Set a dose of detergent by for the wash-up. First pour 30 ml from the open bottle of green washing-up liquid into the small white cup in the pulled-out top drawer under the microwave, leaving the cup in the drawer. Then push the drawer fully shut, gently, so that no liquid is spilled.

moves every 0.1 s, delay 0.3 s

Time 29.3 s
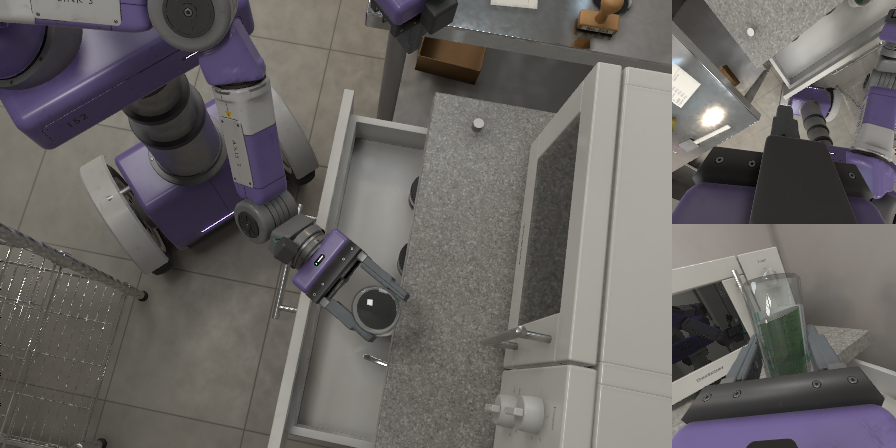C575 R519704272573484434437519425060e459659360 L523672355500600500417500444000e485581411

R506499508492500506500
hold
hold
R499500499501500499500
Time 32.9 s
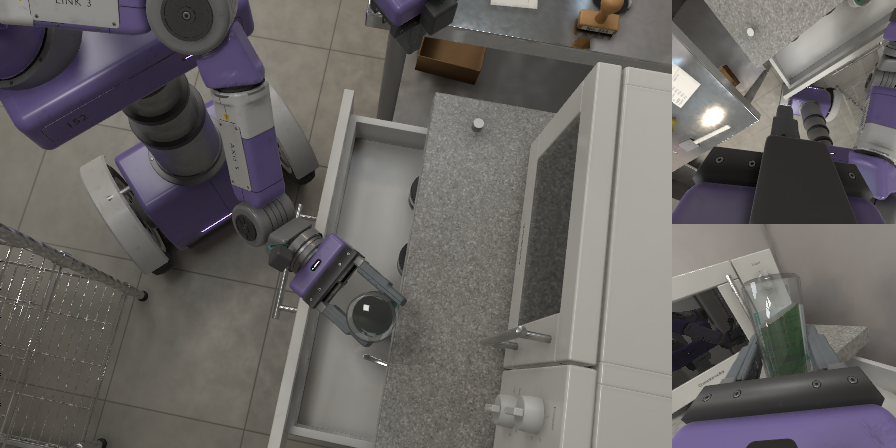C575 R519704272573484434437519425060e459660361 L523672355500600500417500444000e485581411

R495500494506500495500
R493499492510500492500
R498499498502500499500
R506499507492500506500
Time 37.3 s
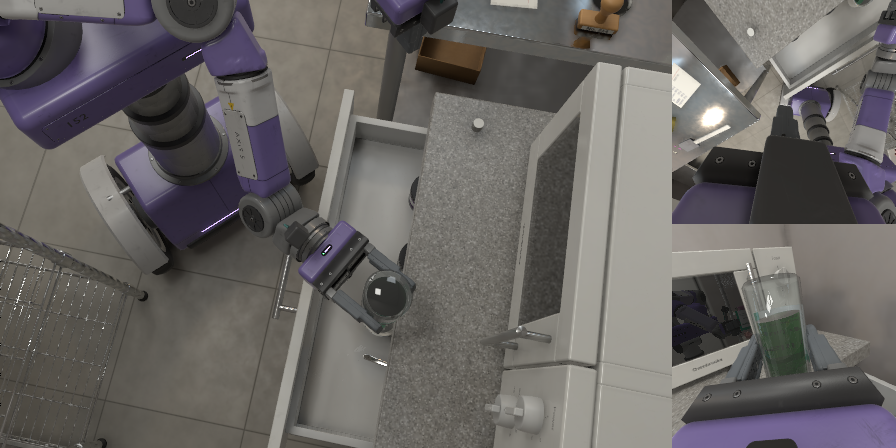C575 R521702275575483436436505424060e458661364 L523672355500600500417500444000e485581411

R505497507492500506500
R506497508492500505500
hold
hold
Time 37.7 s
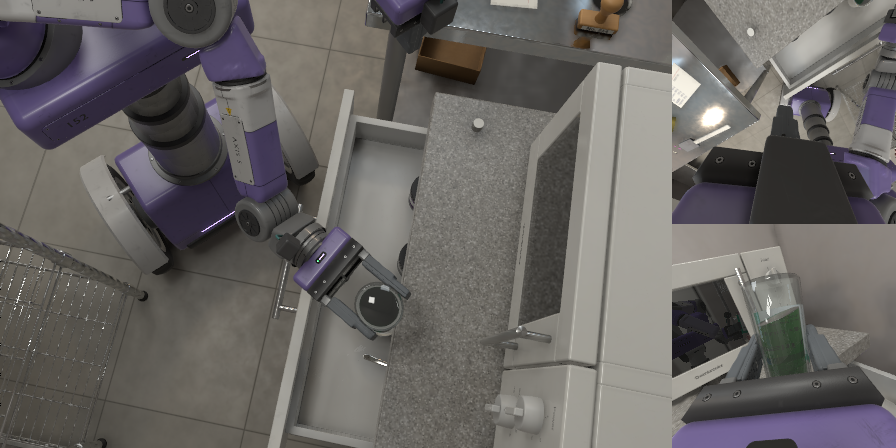C575 R520703274574484435436510424060e458661364 L523672355500600500417500444000e485581411

R499500499501500499500
R496501495506500496500
R493502492509500493500
R498500498502500498500
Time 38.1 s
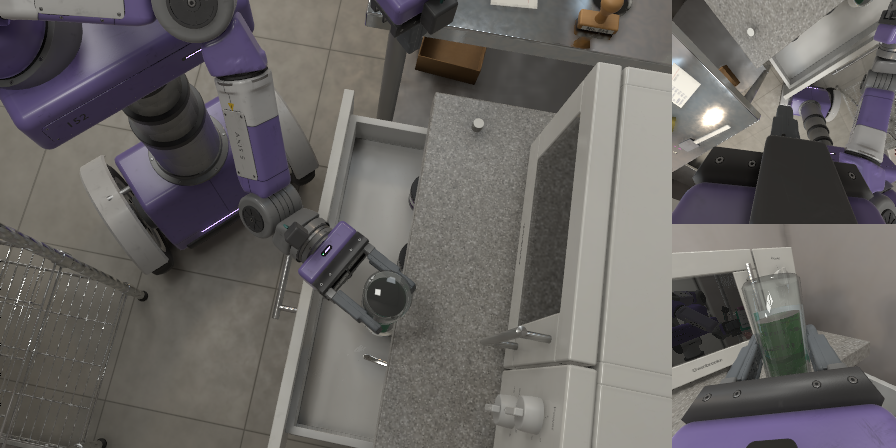C575 R521702275575483436435504424060e458662364 L523672355500600500417500444000e485581411

R505497506493500506500
R507496508492500506500
hold
hold
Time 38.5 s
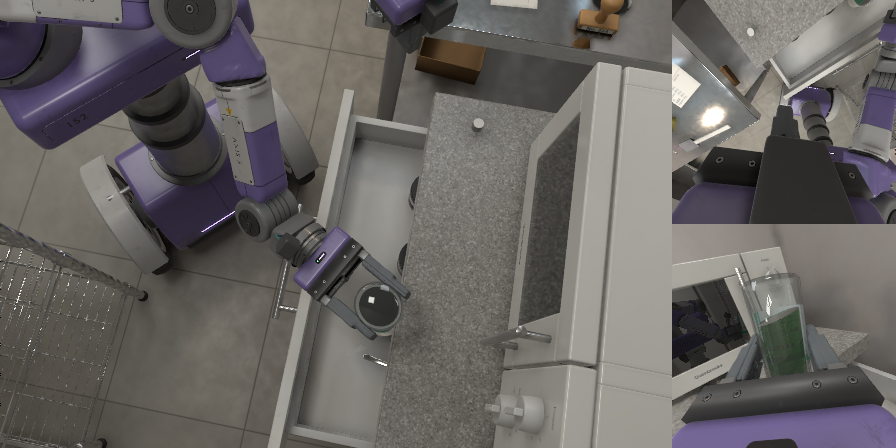C575 R520703274574483435436510424060e459661364 L523672355500600500417500444000e485581411

R499500499501500499500
R495501495506500495500
R493502491510500492500
R498500497502500499500
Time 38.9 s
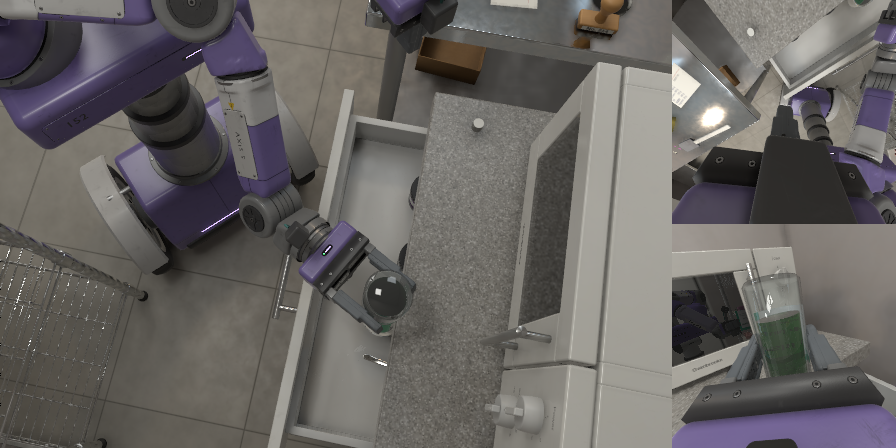C575 R521702275575483436435505424060e458662365 L523672355500600500417500444000e485581411

R505497507492500506500
R506497509492500506500
hold
hold
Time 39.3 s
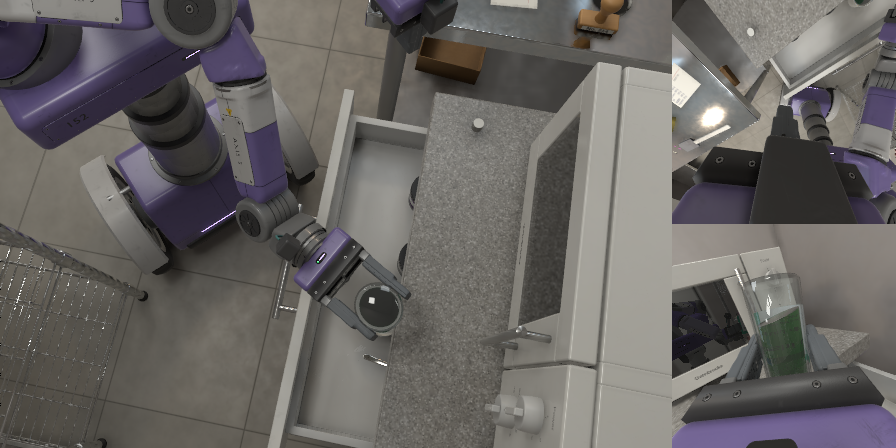C575 R520703274574483435436507424060e459661364 L523672355500600500417500444000e485581411

R499500498501500499500
R496501494506500495500
R493502492510500492500
R498500498502500498500
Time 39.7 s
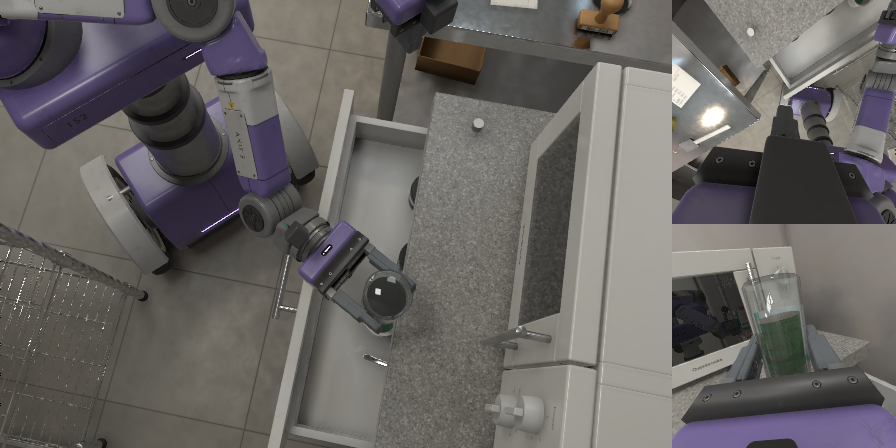C575 R521702275575483436435504424060e458662365 L523672355500600500417500444000e485581411

R505497507492500506500
R506496508492500506500
hold
R500499500
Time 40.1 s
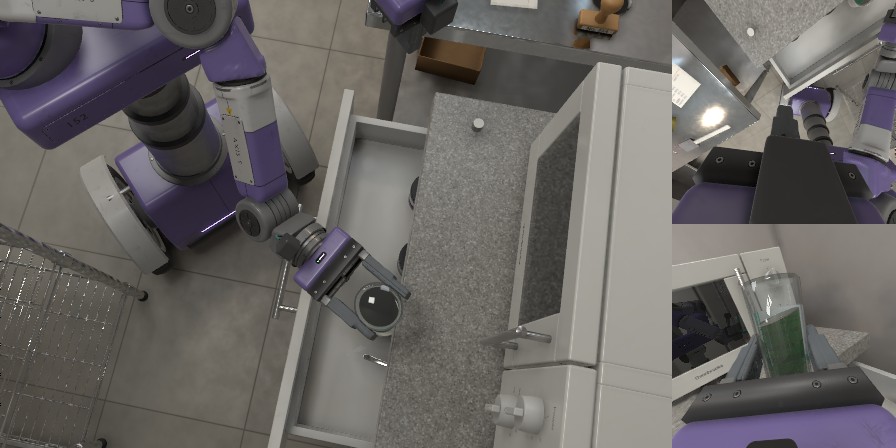C575 R520703274574483435436507424060e458661364 L523672355500600500417500444000e485581411

R499500499501500499500
R496502495506500495500
R493503490510500492500
R494502492508500494500
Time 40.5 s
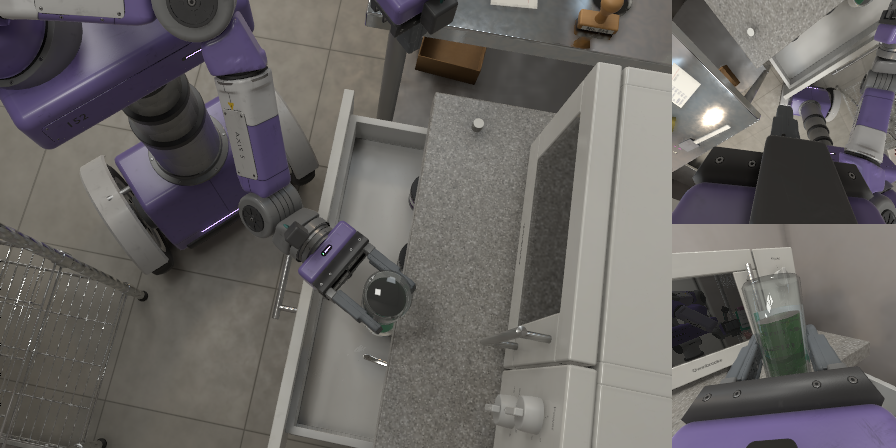C575 R521702275575483436435504424060e458662365 L523672355500600500417500444000e485581411

hold
hold
hold
hold
